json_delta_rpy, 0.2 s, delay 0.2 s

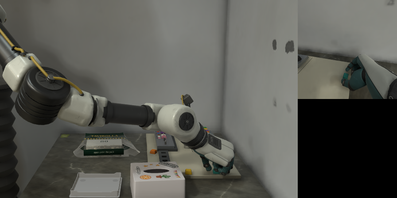R 465 -618 27, 43 31 -85, 58 -81 0, 14, tips 15 26 125, 15 67 126, 6 43 74, -10 40 66, -21 39 59. Camera -384 -1154 411, 72 67 -19, 68 -73 1

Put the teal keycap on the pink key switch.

{"arm": {"position": {"x": 0.1, "y": 0.0, "z": -0.4}, "grip": 0.07, "thumb": {"thumb_x": 0.0, "thumb_y": 6.1, "thumb_z": 0.0}, "index": {"index_x": 0.1, "index_y": -5.1, "index_z": 0.0}}}
